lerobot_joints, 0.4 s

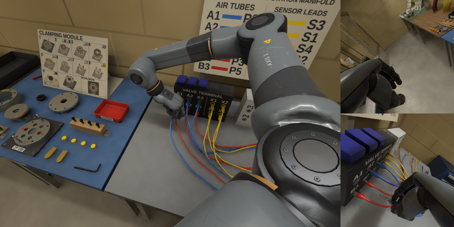R joints 83 67 -99 86 -84 102 -2, 476 -314 110, 4 -5 -100, -81 -58 -1, 8, tips 16 36 123, 25 59 125, 6 61 124, -14 43 56. L joints 117 146 -66 109 -94 111 -155, 246 523 510, 0 1 -100, -68 -73 -1, 22, tips 16 -28 124, 25 -66 124, 6 -66 124, -13 -40 66. Torso joints 716. Base. Head -35 48. Camera 115 -45 609, 55 -38 -74, -57 -82 0
{"right_j1.pos": 82.8, "right_j2.pos": 67.1, "right_j3.pos": -99.3, "right_j4.pos": 86.2, "right_j5.pos": -84.2, "right_j6.pos": 101.6, "right_j7.pos": -1.6, "right_grip.pos": 8, "right_thumb_x.pos": 16.1, "right_thumb_y.pos": 35.9, "right_thumb_z.pos": 123.4, "right_index_x.pos": 24.6, "right_index_y.pos": 59.5, "right_index_z.pos": 124.6, "right_middle_x.pos": 5.6, "right_middle_y.pos": 60.7, "right_middle_z.pos": 123.9, "right_ring_x.pos": -13.5, "right_ring_y.pos": 42.7, "right_ring_z.pos": 56.5, "left_j1.pos": 117.0, "left_j2.pos": 145.7, "left_j3.pos": -65.7, "left_j4.pos": 108.7, "left_j5.pos": -93.9, "left_j6.pos": 110.9, "left_j7.pos": -154.7, "left_grip.pos": 23, "left_thumb_x.pos": 16.3, "left_thumb_y.pos": -27.7, "left_thumb_z.pos": 123.6, "left_index_x.pos": 25.3, "left_index_y.pos": -66.1, "left_index_z.pos": 124.4, "left_middle_x.pos": 5.6, "left_middle_y.pos": -66.2, "left_middle_z.pos": 124.5, "left_ring_x.pos": -13.1, "left_ring_y.pos": -40.2, "left_ring_z.pos": 66.3, "t1.pos": 715.8, "forward.pos": 0.0, "left.pos": 0.0, "turn_left.pos": 0.0, "pan.pos": -34.9, "tilt.pos": 48.1}

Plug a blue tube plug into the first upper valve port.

{"right_j1.pos": 82.9, "right_j2.pos": 67.1, "right_j3.pos": -99.4, "right_j4.pos": 84.9, "right_j5.pos": -84.6, "right_j6.pos": 101.7, "right_j7.pos": -3.0, "right_grip.pos": 0, "right_thumb_x.pos": 19.5, "right_thumb_y.pos": 57.1, "right_thumb_z.pos": 114.8, "right_index_x.pos": 23.7, "right_index_y.pos": 47.3, "right_index_z.pos": 120.0, "right_middle_x.pos": 5.6, "right_middle_y.pos": 51.2, "right_middle_z.pos": 119.7, "right_ring_x.pos": -13.4, "right_ring_y.pos": 42.7, "right_ring_z.pos": 56.4, "left_j1.pos": 117.0, "left_j2.pos": 145.6, "left_j3.pos": -65.7, "left_j4.pos": 108.7, "left_j5.pos": -93.9, "left_j6.pos": 110.9, "left_j7.pos": -154.7, "left_grip.pos": 23, "left_thumb_x.pos": 16.4, "left_thumb_y.pos": -27.5, "left_thumb_z.pos": 123.6, "left_index_x.pos": 24.8, "left_index_y.pos": -66.3, "left_index_z.pos": 124.5, "left_middle_x.pos": 5.6, "left_middle_y.pos": -65.9, "left_middle_z.pos": 124.6, "left_ring_x.pos": -13.1, "left_ring_y.pos": -39.9, "left_ring_z.pos": 65.5, "t1.pos": 715.8, "forward.pos": 0.0, "left.pos": 0.0, "turn_left.pos": 0.0, "pan.pos": -34.9, "tilt.pos": 48.1}
